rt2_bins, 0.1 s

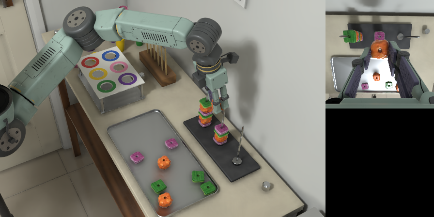R 822 -62 214, 24 5 -97, 20 -98 0, 34. Base. Camera 421 -857 1049, 21 68 -70, 95 -30 -1

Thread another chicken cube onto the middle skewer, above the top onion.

0 135 130 127 128 129 130 188 128 128 128
